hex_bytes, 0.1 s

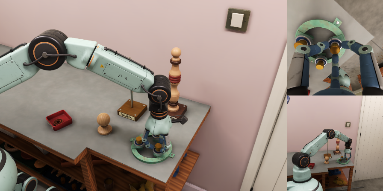R 42 714 691, 0 100 0, -42 0 -91, 33, tips 0 -24 146, 21 12 146, -21 12 146. Base. Camera 1496, -1 57 82, 100 2 0

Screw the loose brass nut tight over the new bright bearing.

8008008007FF802553C4F800800800800800800800800800800800800
